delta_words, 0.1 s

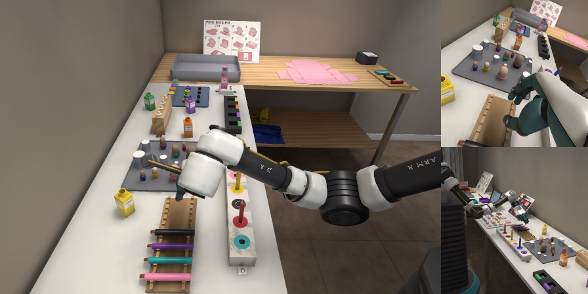R -88 495 508, -30 94 14, 10 -12 99, 26, tips 15 26 125, 24 67 125, 7 67 126, -10 40 66, -21 39 60. Base. Camera 620, 2 57 82, 100 -3 0

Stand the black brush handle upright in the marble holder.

R left 15 down 14 near 27 tipnear 4 ccw 2 tipright 9 open 1t500500500m500500500r500500500l500500499 B500500500
